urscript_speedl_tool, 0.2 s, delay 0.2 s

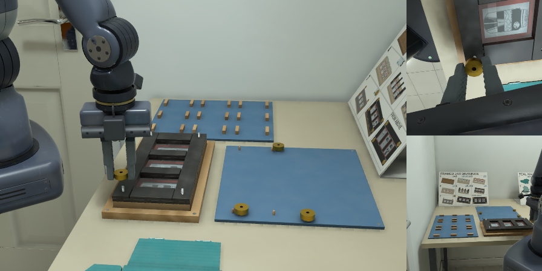R -148 409 792, -1 100 0, 100 1 5, 24. Base. Camera 480, -1 40 92, 100 2 0

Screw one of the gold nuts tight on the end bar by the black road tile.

speedl(in_tool([0.000, 0.002, 0.030, 0.00, 0.00, 0.00]), a=5)
rq_move(205)
set_base([0.000, 0.000, 0.00])
